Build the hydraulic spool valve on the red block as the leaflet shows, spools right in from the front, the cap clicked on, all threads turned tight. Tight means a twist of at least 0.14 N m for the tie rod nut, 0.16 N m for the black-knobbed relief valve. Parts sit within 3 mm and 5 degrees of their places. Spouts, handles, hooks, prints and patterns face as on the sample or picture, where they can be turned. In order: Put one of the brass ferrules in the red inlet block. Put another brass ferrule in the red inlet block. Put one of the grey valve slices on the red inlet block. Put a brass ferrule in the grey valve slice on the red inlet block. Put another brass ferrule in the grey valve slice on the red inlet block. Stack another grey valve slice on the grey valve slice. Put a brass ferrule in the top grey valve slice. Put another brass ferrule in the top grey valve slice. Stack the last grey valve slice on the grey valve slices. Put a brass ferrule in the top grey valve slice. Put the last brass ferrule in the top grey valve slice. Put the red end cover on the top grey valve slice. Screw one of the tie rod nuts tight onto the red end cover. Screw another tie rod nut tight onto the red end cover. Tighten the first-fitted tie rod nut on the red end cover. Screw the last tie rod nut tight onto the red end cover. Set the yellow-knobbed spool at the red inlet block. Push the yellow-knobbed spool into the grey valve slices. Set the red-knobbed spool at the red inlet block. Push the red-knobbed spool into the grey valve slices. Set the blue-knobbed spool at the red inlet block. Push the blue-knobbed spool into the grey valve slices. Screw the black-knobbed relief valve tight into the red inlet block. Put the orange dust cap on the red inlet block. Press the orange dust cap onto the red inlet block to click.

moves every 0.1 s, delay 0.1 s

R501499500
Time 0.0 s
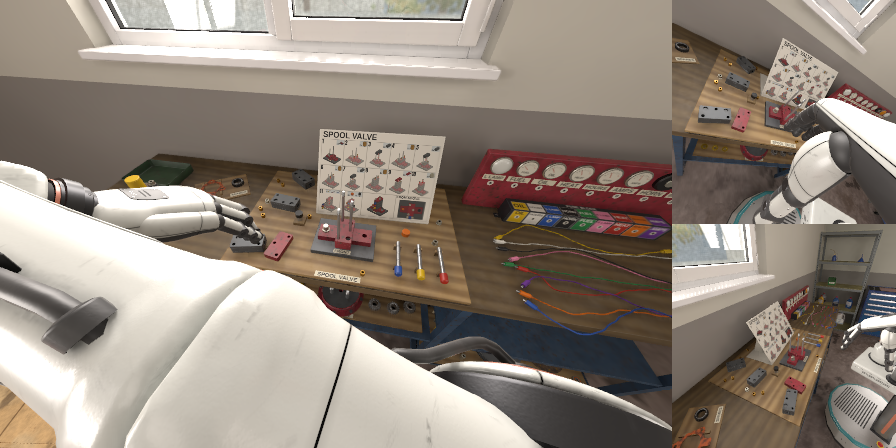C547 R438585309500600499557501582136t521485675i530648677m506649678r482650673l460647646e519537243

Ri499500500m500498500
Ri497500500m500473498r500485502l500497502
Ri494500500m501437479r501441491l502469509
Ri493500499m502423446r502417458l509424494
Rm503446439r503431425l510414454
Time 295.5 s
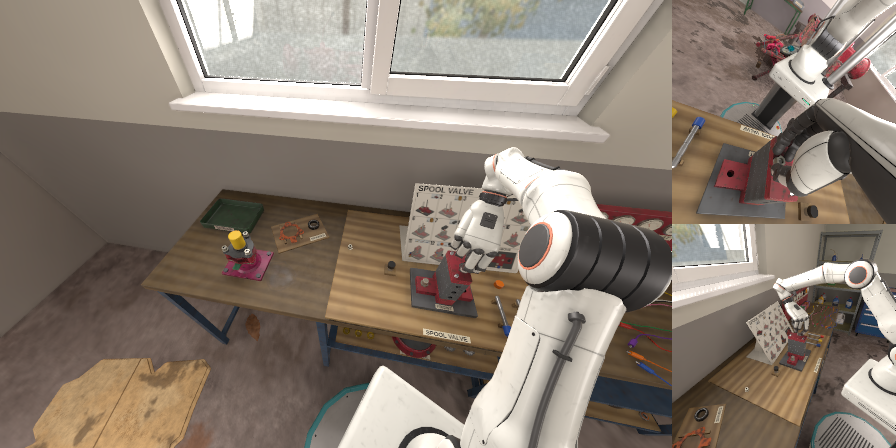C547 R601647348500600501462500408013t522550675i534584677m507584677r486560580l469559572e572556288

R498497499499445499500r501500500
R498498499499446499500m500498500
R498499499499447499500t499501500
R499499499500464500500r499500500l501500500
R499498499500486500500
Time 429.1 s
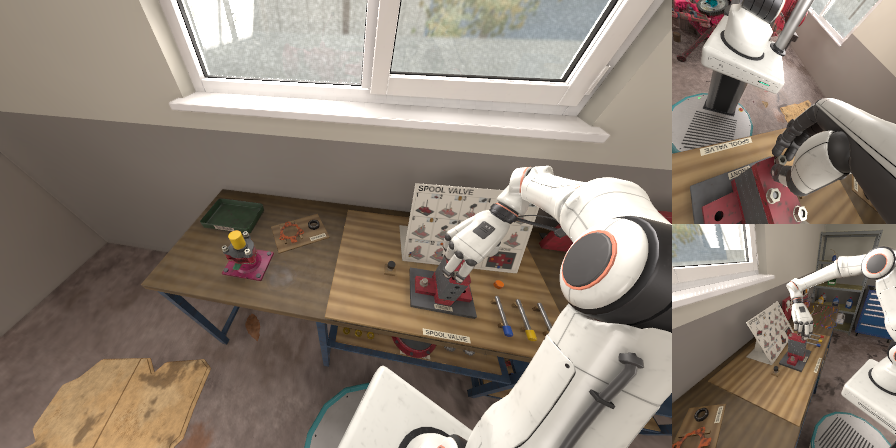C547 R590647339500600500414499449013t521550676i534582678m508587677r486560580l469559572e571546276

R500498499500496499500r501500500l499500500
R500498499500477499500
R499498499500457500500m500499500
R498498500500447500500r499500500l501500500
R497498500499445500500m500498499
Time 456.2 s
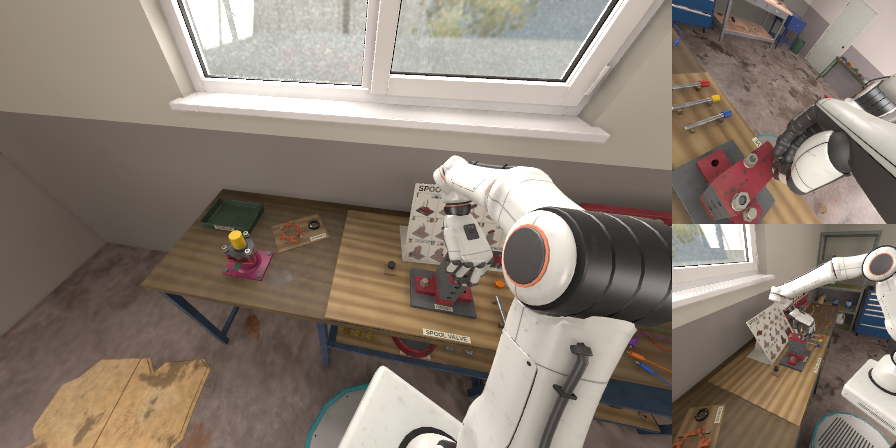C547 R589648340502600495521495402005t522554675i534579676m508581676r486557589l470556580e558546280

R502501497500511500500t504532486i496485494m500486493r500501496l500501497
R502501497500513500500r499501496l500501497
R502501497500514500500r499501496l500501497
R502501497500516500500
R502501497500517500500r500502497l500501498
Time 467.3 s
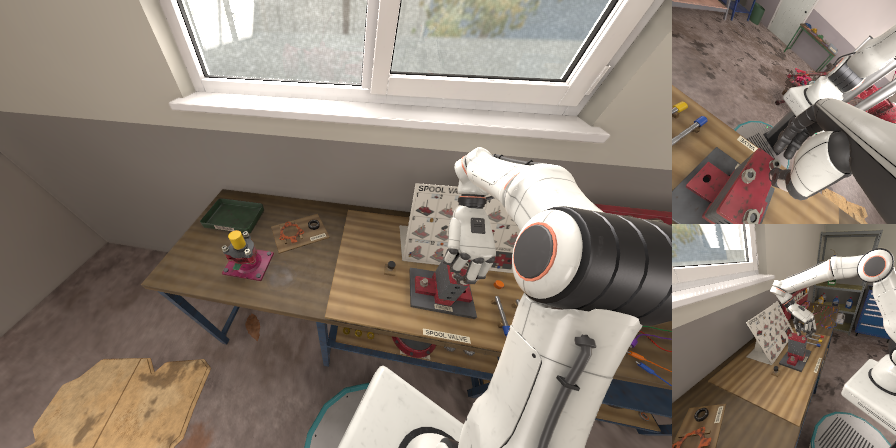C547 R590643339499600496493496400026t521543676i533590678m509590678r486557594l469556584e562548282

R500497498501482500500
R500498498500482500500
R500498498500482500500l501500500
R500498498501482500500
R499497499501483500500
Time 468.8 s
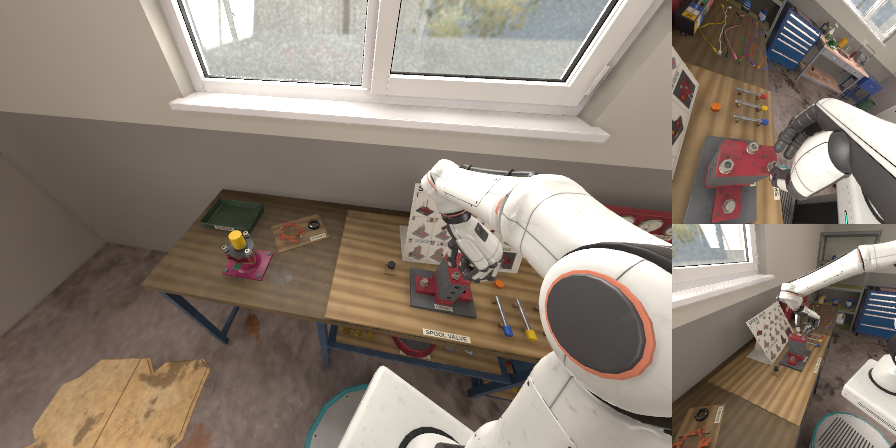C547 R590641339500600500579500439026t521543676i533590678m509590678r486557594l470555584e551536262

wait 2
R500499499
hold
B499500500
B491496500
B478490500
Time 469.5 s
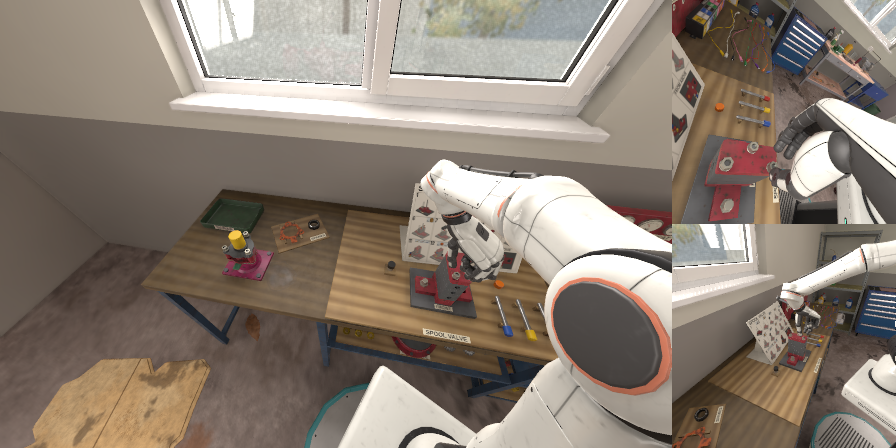C547 R590641339500600500581500441026t521543676i533590678m509590678r486557594l470555584e550536260

B464483500
B456479500
B455479500
B461482500
B473487500
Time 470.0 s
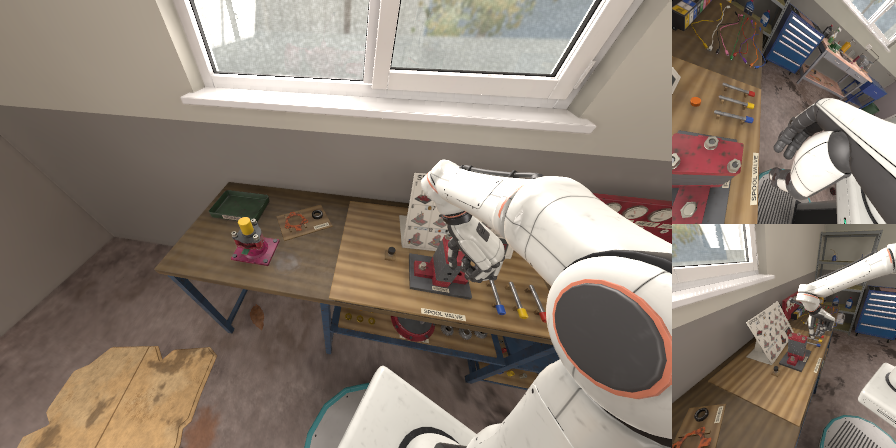C546 R590641339500600500581500441026t521543676i533590678m509590678r486557594l470555584e551536260

B489495500
hold
hold
R501500500500500500500
hold
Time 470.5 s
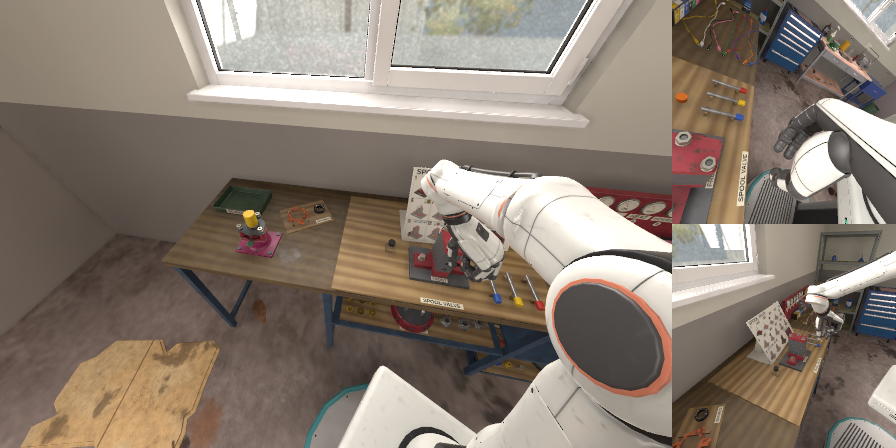C547 R590641339500600500581500441026t521543676i533590678m509590678r486557594l470555584e551536260

hold
hold
hold
R500501499
R500506499e500507500
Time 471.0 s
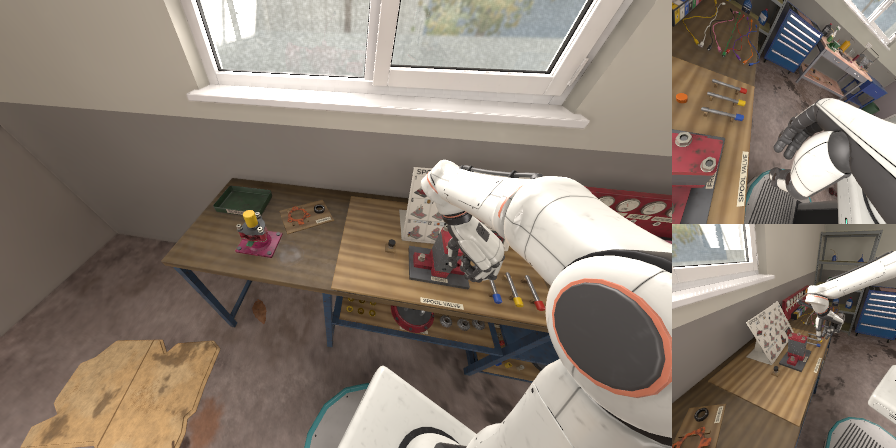C547 R590641339500600500581500441026t521543676i533590678m509590678r486557594l470555584e551536260

R501513499e500515500
R501520498e500520500
R500525499e500521501
R500524499e500521502
R500521499e500520500
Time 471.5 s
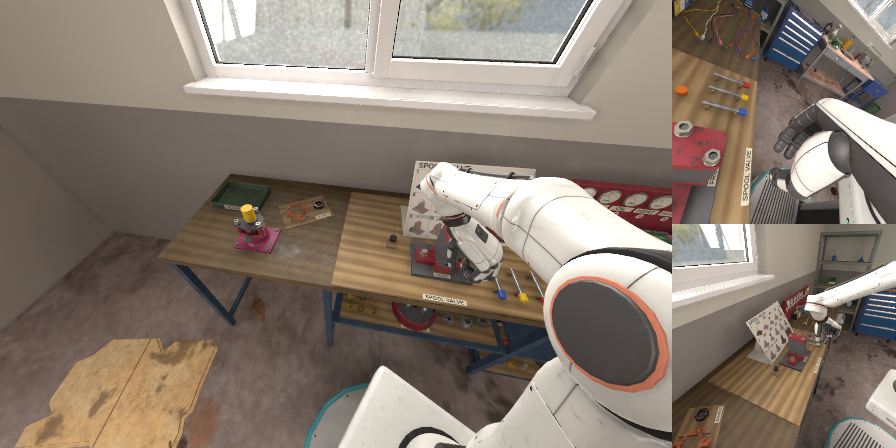C547 R590643339500600500581500441026t521543676i533590678m509590678r486557594l470555584e551535261

R501518498e500520499
R501519498e500521499
R500520499e500521500
R500519499e500521500
R500519499e500521500
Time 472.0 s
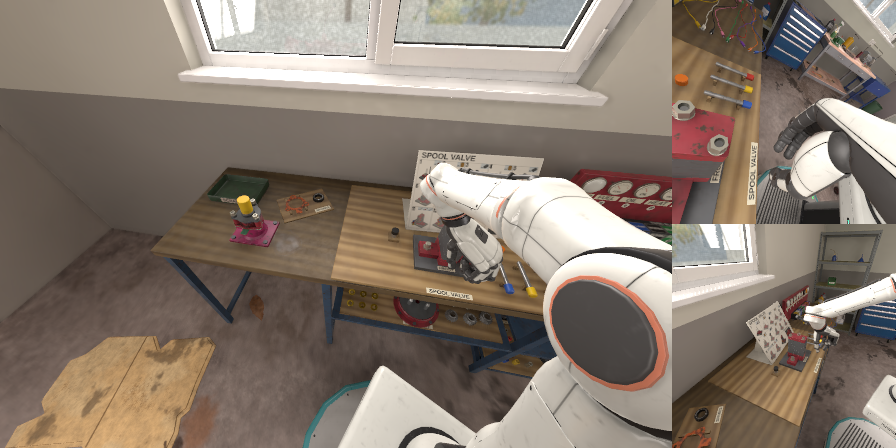C547 R590643339500600500581500441026t521543676i533590678m509590678r486557594l470555584e551535261

R501520499e500521500
R501517499e500520499
R500511499e500517497
hold
hold
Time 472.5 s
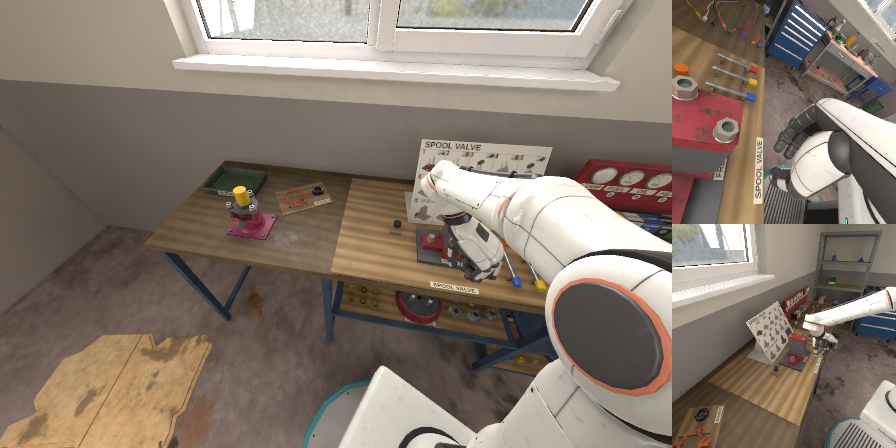C547 R590641339500600500581500441026t521543676i533590678m509590678r486557594l470555584e551535260

hold
hold
hold
R502494498t500499500i500501500m500501500
R506490498500499500500
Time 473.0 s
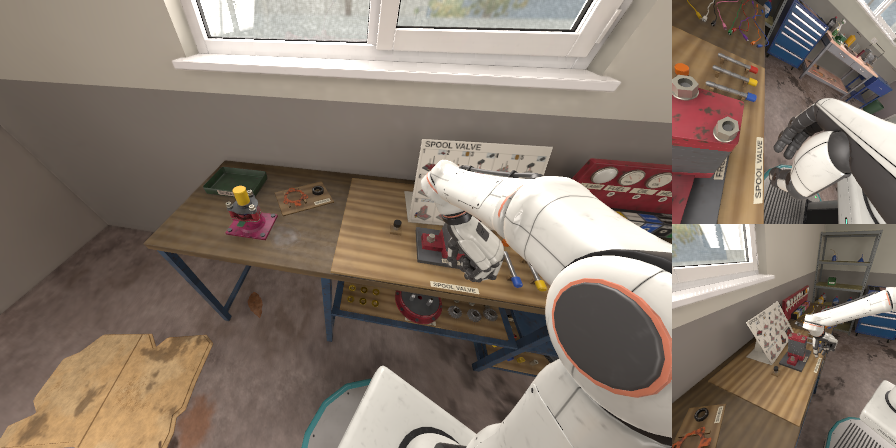C547 R590641339500600500581500441026t521543676i533590678m509590678r486557594l470555584e551536260

R519494499501497500500
R533502500502494499500
R544506500503492499500
R548506499504492498500
R550506499504491498500
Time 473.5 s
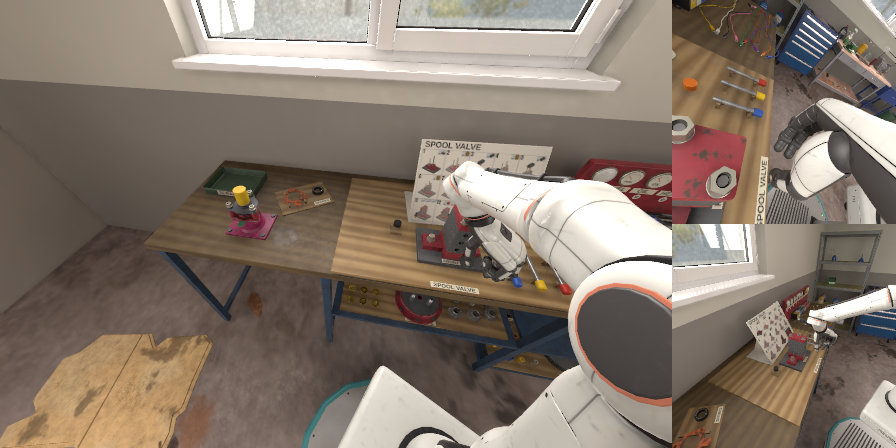C547 R605640340500600503586501449028t521542676i533591678m509591678r486557594l470555584e553535258

R550506500504491498500
R550507500504491497500
R550506500504491497500
R550506499504491497500
R550506500504492497500
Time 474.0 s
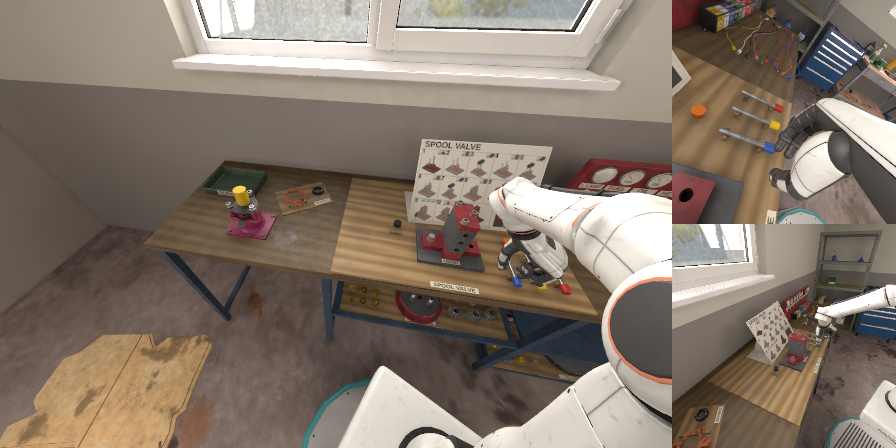C547 R632644341501600509594502465028t521542676i534591678m509591678r486557594l470555584e559536257

R549507500504492497500
R549506500504491497500
R544506499503492497500
R537506500503494497500
R521510500502497498500
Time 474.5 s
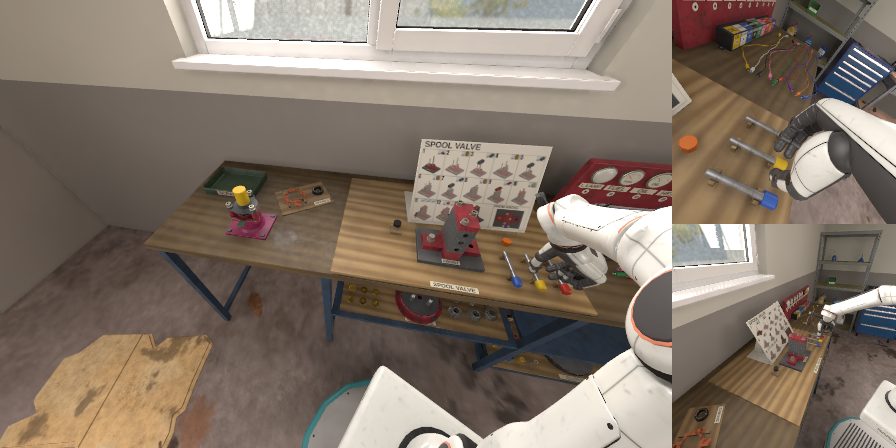C547 R657648342501599515598501480028t521542676i534591678m509591678r486557594l470555584e567538259

R507512499
R500508499
hold
hold
hold
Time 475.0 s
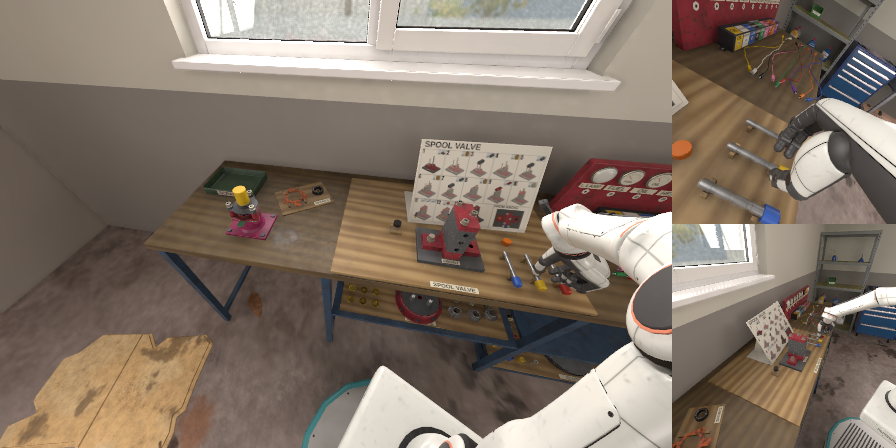C547 R661652342503599516598500482028t521542676i534591678m509591678r486557594l470555584e570539261

hold
R499499500
hold
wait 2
R501502504
R502505509501500500500
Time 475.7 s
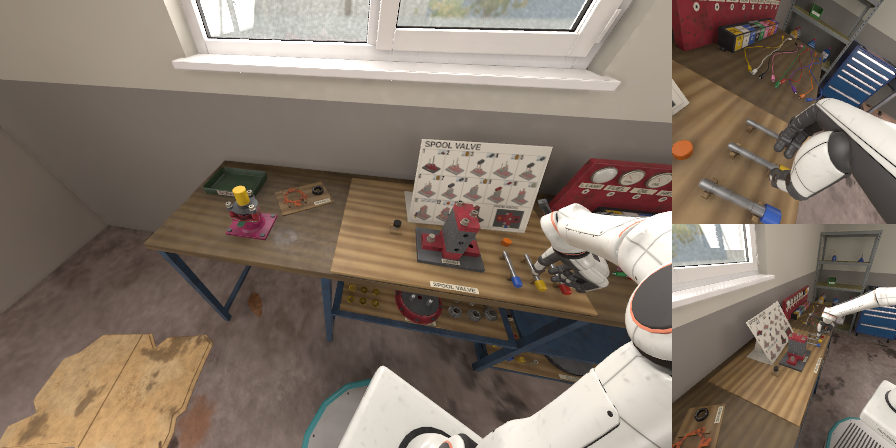C547 R661652342503599516598500482028t521542676i534591678m509591678r486557594l470555584e570539261

R502508512
R502508513
R501510511501500499500
R501510508
R500510503
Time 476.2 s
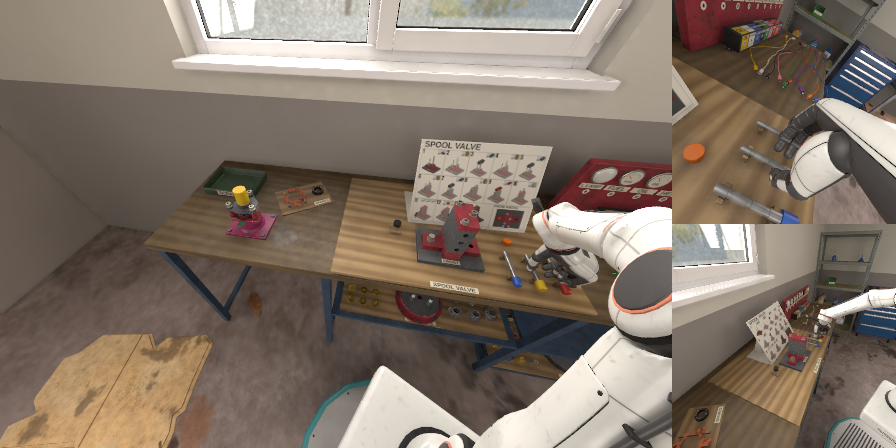C547 R662657348503599517598500482028t521542676i534591678m509591678r486557594l470555584e573543267

R500508500
R499506498
hold
R500499499
Rt500502500i500498500m500497500
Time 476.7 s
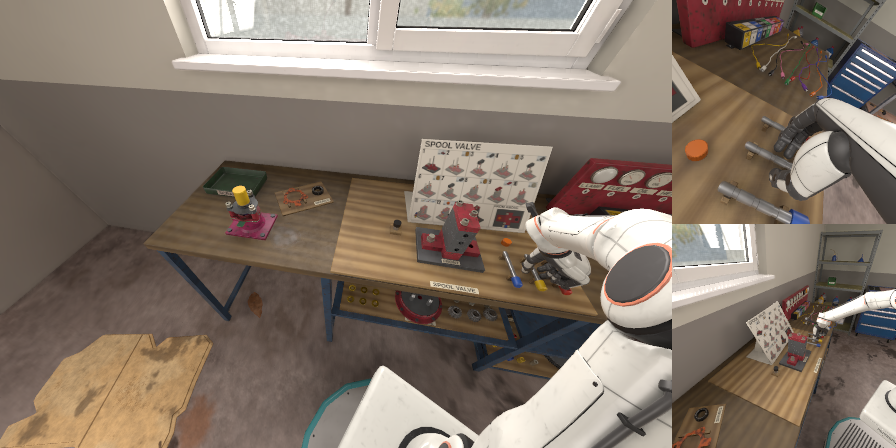C547 R662661349503598517598500481028t521542676i534591678m509591678r486557594l470555584e575544269

Rt500505500i500496500m500495500
Ri500496500
Rt500504500i500496500m500495500
Rt500503500i500496500m500495500
Rt500503500i500496500m500495500
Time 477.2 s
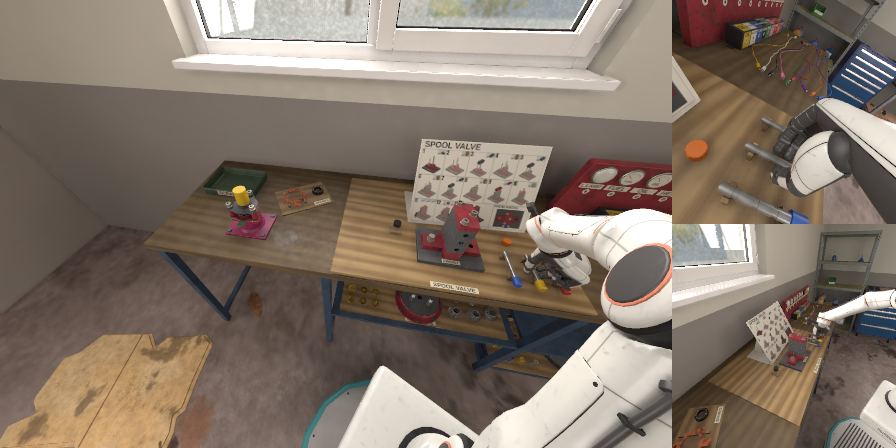C547 R662661349503598517598500481018t521547676i534587678m509585678r486557594l470555584e575544269

Rt500504500i500496500m500495500
Rt500504500i500496500m501500500
Rt500499500i500495500m500501500
Rt500501500i500499500m500498500
Rt501515495i499494497m499491496r500500498l500500499
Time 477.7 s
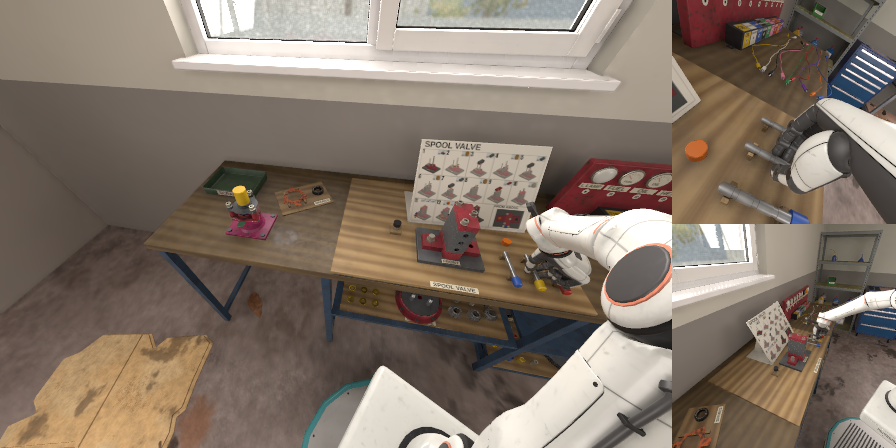C547 R662661349503598517598500482012t522549677i534581678m509582678r486557594l470555584e575544269

Rt503531489i497488495m499485493r500500496l501500496
Rt504540483i496483493m499481490r500500496
Rr500500496l501501496
Ri497482493r500500496l501501496
Rr500500496
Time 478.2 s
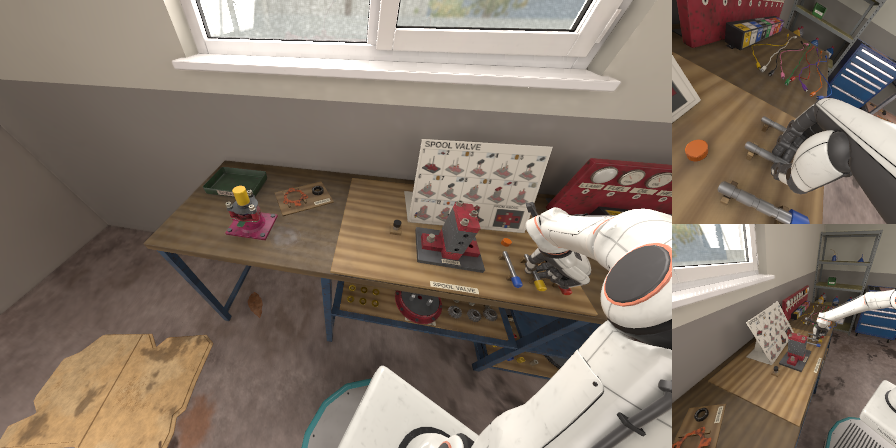C547 R662661349503598517598500482007t522552676i533580678m510580678r486557589l470556580e575544269

Rt504537484r500501496l500501497
R500498499r500501496l500501497
R500491499
R499483499r499501496l500501497
R495479499
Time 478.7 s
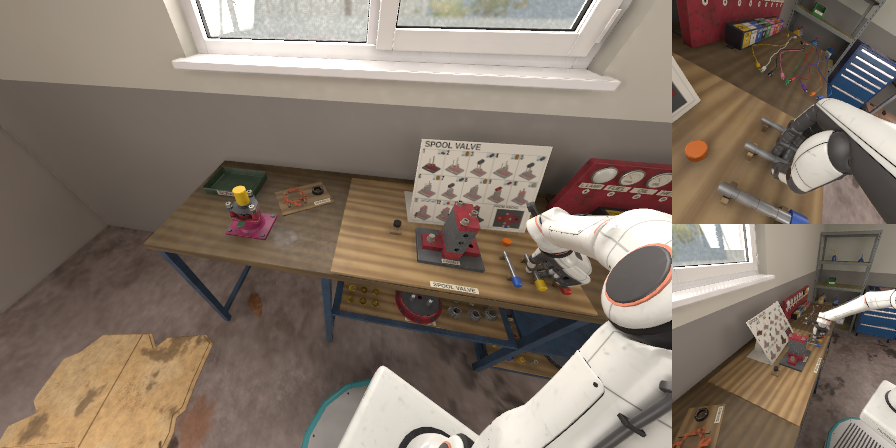C547 R662660349503598517598500482007t522552676i534580678m510580678r486558583l470557575e574544268

R489480498
R476484495r500502498l500501499
R463489493
R453491492
R448492491
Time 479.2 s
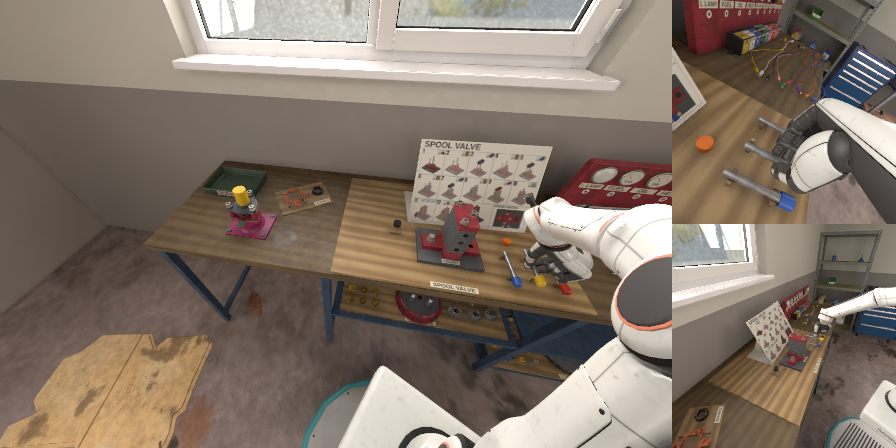C547 R653651348504598518598500481007t522552676i534580678m510580678r486560580l469559572e567539262

R446494491
R446495491
R447496491
R446497491
R445499490
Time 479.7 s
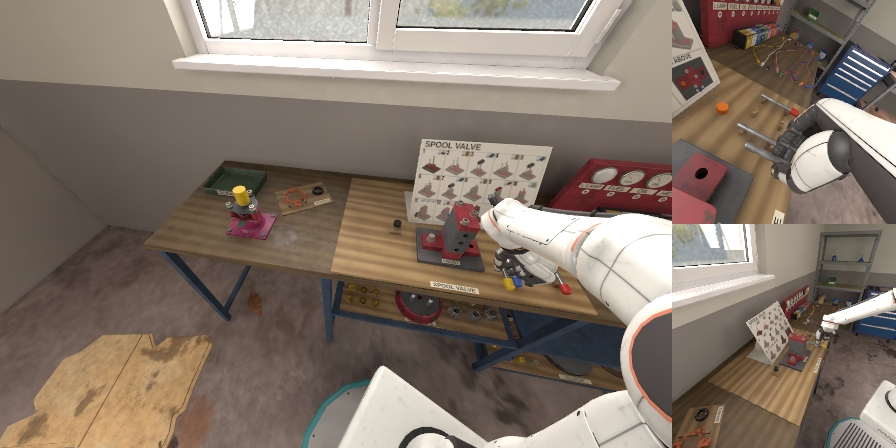C547 R624648343505598518598499481007t522552676i534580678m510580678r486560580l469559572e555533250

R447500490
R450500491
R456500493
R471500499
R487500504
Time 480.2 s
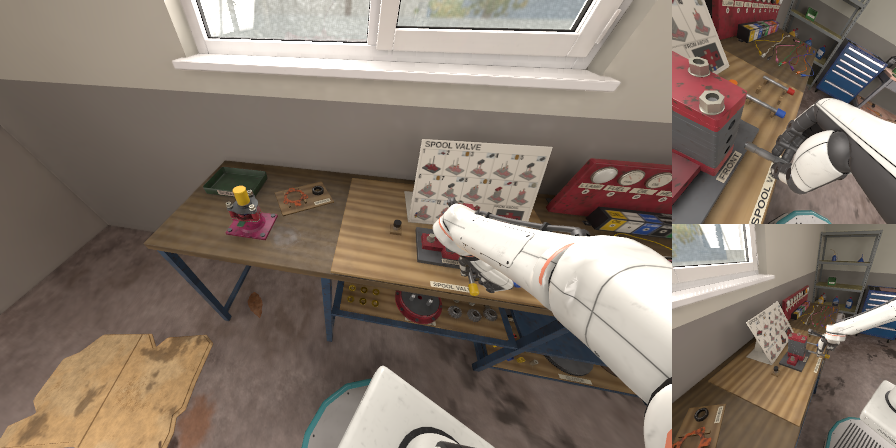C547 R597648339505598518598498481007t522552676i534580678m510580678r486560580l469559572e549532242

R496500504
hold
R500499500500499501500
R500499499500499501500
hold
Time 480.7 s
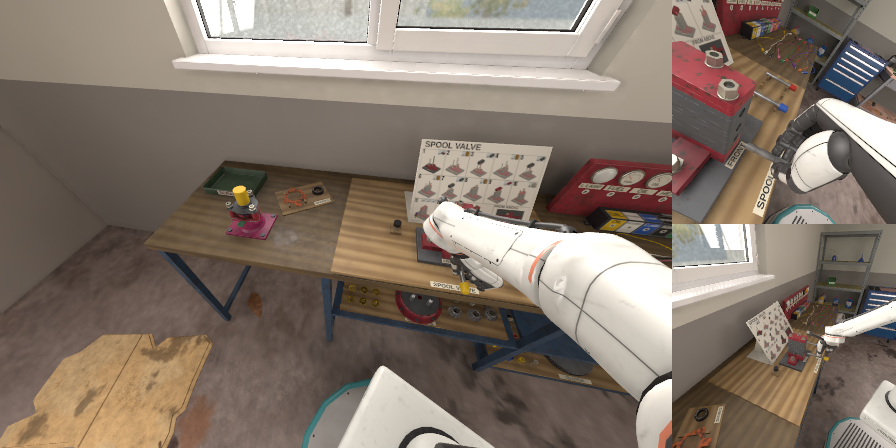C547 R593648340504598517598500482007t522552676i534580678m510580678r486560580l469559572e549532242

hold
R502499504
R503499508501501500500
R503499509
R503498508
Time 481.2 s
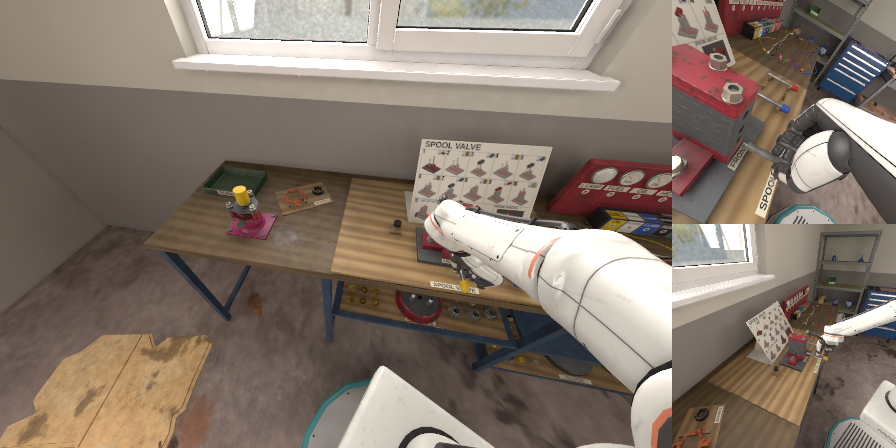C547 R594648342503598518598500482007t522552676i534580678m510580678r486560580l469559572e549532244

R502498507
R501499505
R501499505
R502499505
R502499508501500500500
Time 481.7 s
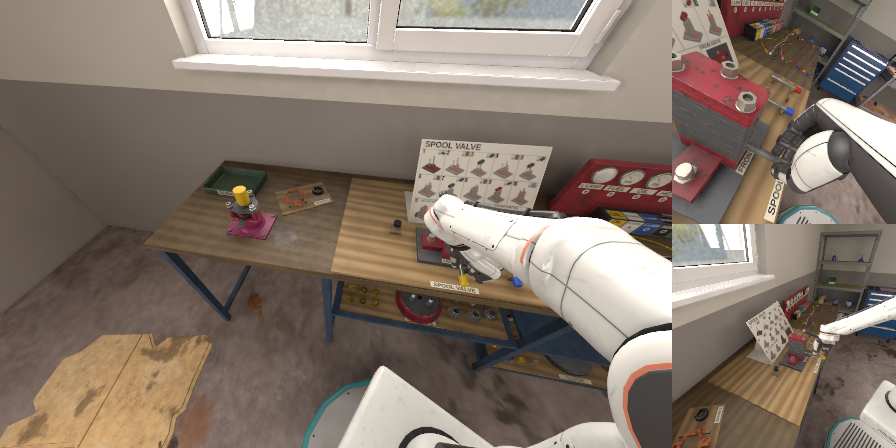C547 R595648346503598518598500481007t522552676i534580678m510580678r486560580l469559572e549533248

R502498512
R503498515
R504499516
R503499516t505537484i497483493m497480490r499501499
R503498514
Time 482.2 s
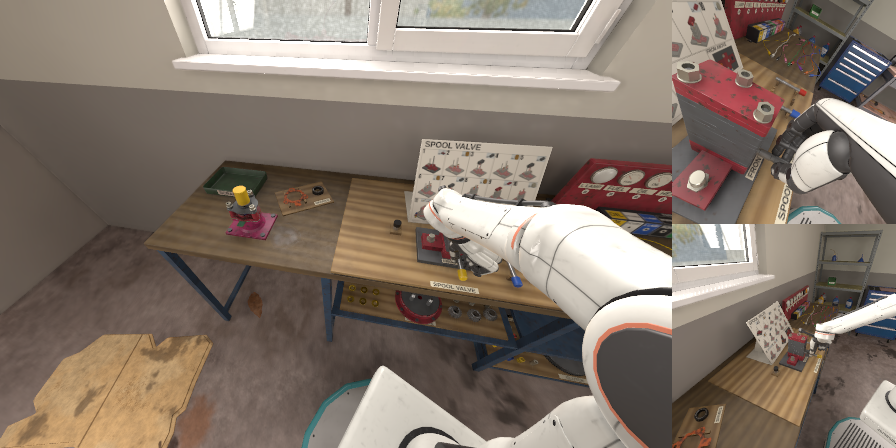C547 R596648352503598518598500481007t522552676i534580678m510580678r486560580l469559572e550534253

R502498509
hold
hold
hold
Rt503519494i498491497m499490496
Rt499500500i500499500m500499500
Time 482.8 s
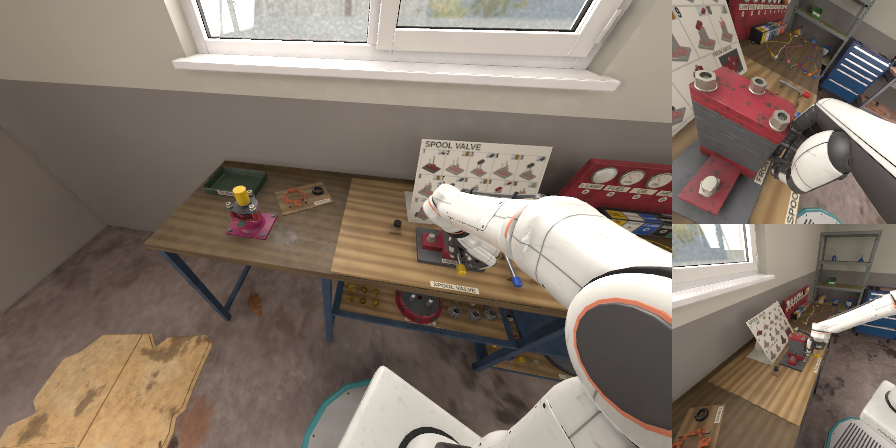C547 R597648355503598518598500481007t522552676i534580678m509580678r485561579l469559572e551535256

Rt500499500i500501500m500501500
R500499500t500499500i500502500m500501500
Rt501499499i500502499m500502499
Rt501498499i500503499m500502499
Rt500497500i500503500m500503499
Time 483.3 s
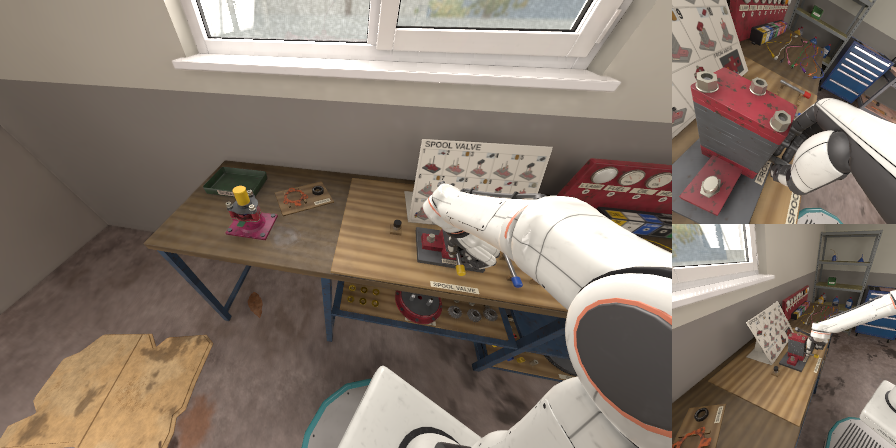C547 R597648356503598518598500481012t522549677i535582678m510582679r485561579l469559572e551535256

Rt500498500m500503500r500500501l500500501
R500495498t500495500i500506500m500507500r501496504l500499502
R500487496i499506500r500497509l501497507
R497482490t499496500r500499506l501498505
R494483483m499502500r500500504l501498507
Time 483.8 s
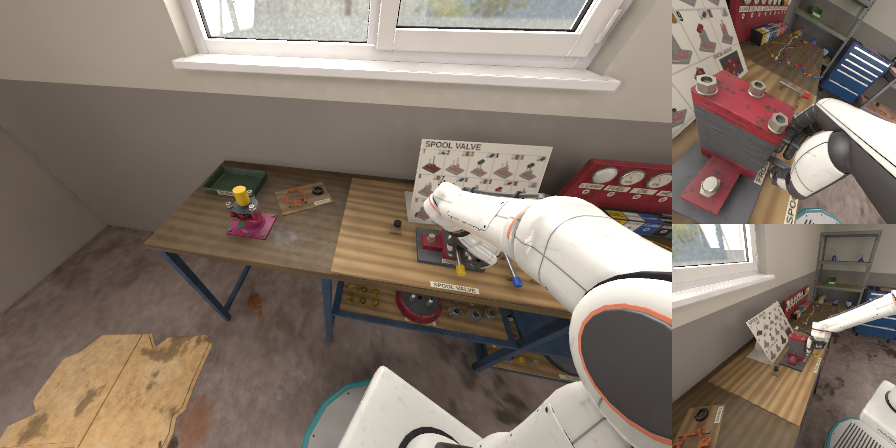C547 R597646355503598519598500481025t522543676i534589677m510590678r486557584l469558575e550534254

R489488475r500500503l501499506
R485495466
R483500461r500500503
R483502462r500500503l500500501
R486506470r500500503
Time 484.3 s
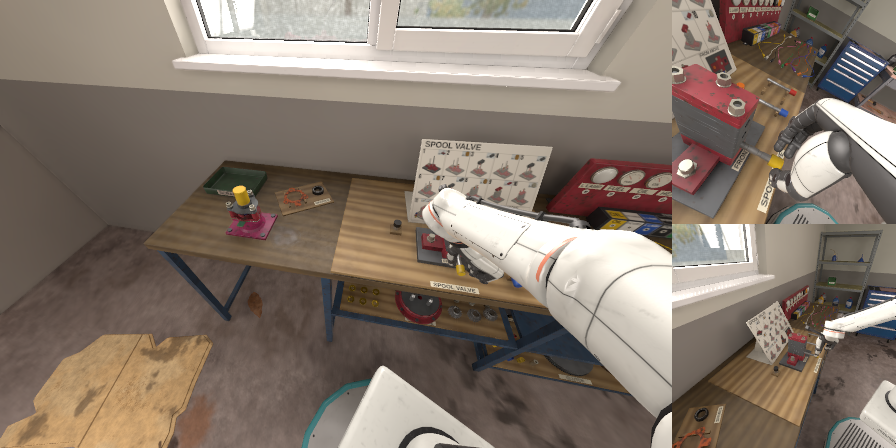C547 R590641341503598519598500481028t521542676i534591678m509592678r486557590l470555584e548531238

R492512483r500500503
R497516494
R500515501
R501510505
R502504509
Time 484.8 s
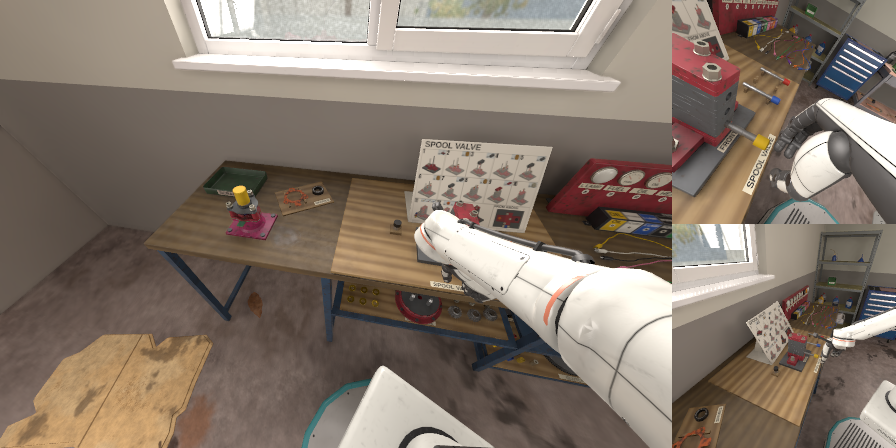C547 R586647333503598519598500481028t521542676i534591678m509592678r486557594l469555584e548531234

R503500512
R504499515
R504499519
R504499521i501501501
R504499521
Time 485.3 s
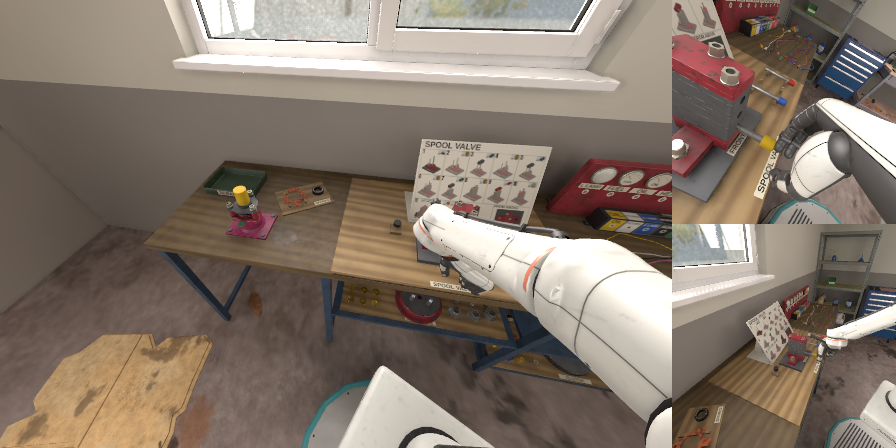C546 R588648340503598518598500481028t521542676i533590677m509592678r486557594l469555584e548532242

R504499522
R504499520
R503500516i502502501
R502500513
R502500511i502502501
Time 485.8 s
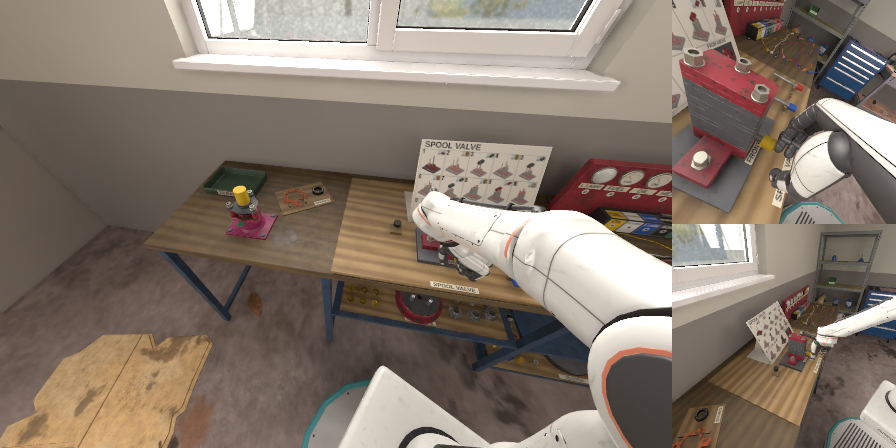C547 R589648349503598518598500480028t521542676i533590678m509592678r486557594l469555584e549533250

R502500508
Ri501502500
hold
R500499503
hold
R500499499i501503501
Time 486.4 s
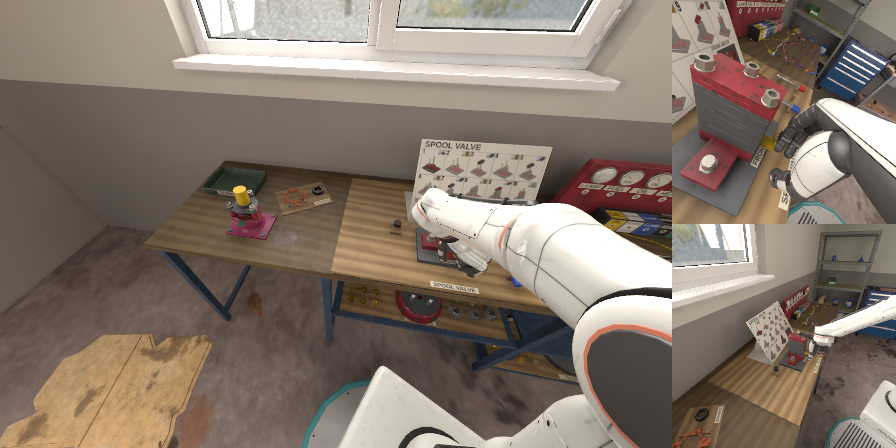C546 R590648352503598518598500480028t521542676i534591678m509592678r486557594l469555584e549534253

R499499492
R502499487
R510499486i500500499
R523499488i499498499
R537500492
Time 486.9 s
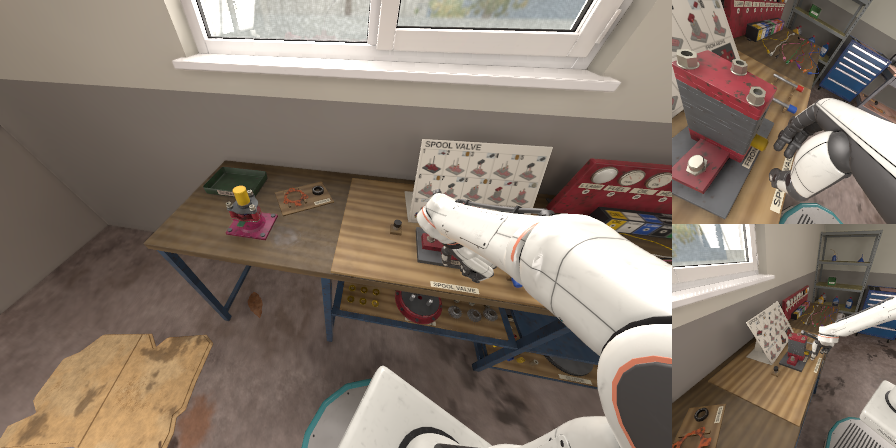C547 R593648347503598519598500481029t521542676i534592678m509592678r486557594l469555584e549533248

R547500494
R551499494
R552499494
R551499495500500498500
R551499495
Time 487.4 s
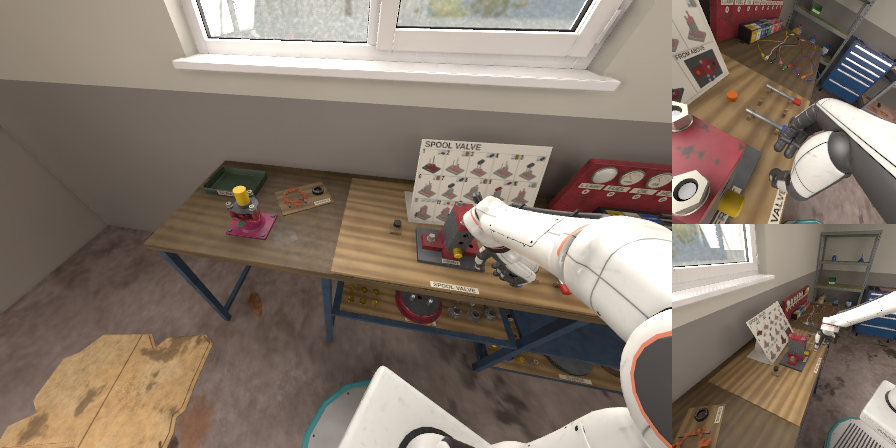C547 R618648344502598518598502482028t521542676i534591678m509592678r486557594l469555584e553533249

R551499495
R552499494500501499500
R551499495
R551498495
R551499495500500498500
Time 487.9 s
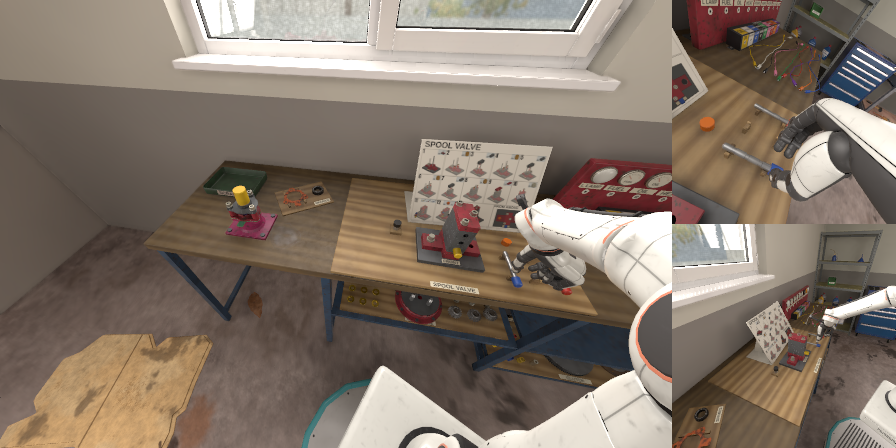C547 R646648342502598518598501482028t521542676i534591678m509592678r486557594l469555584e561535255

R552499495
R551499495
R548499495
R543499496
R531503497
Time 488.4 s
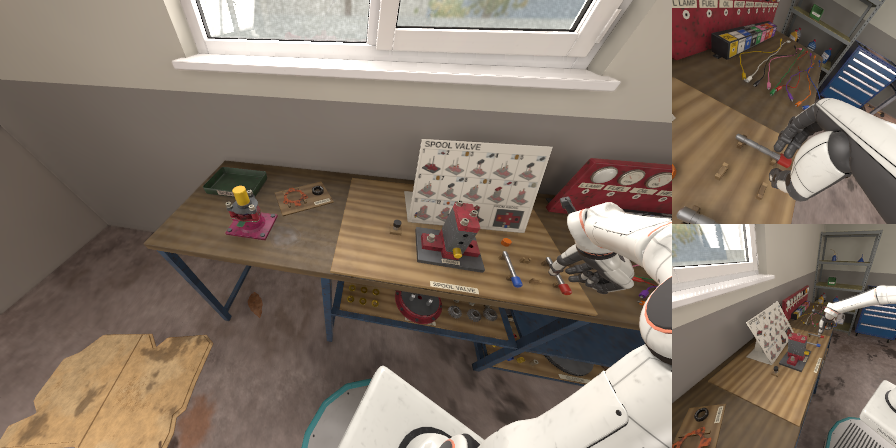C547 R673649340502598517598501482028t521542676i534591678m509592678r486557594l469555584e573540260

R514509498
R502510499
R498505500
hold
hold
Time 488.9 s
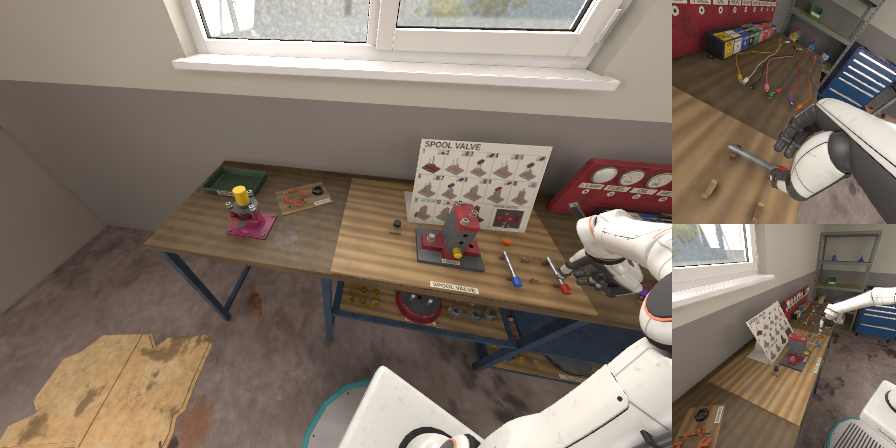C547 R678652339503598518598500482028t521542676i534591678m509592678r486557594l469555584e578543263

hold
R500502504499500500500
R501506509
R502509513
R502509513
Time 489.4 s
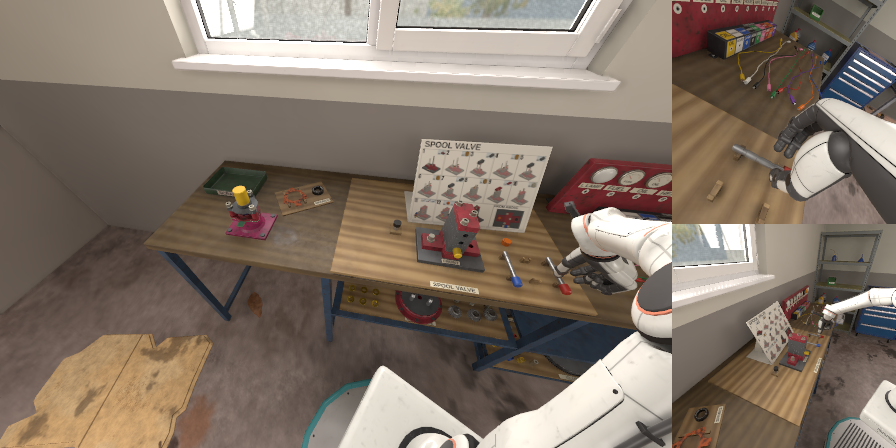C547 R679654342503599517598500482028t521542676i534591678m509592678r486557594l469555584e579544265

R501509510
R501510506500501500500
R500511503
R500510501
hold
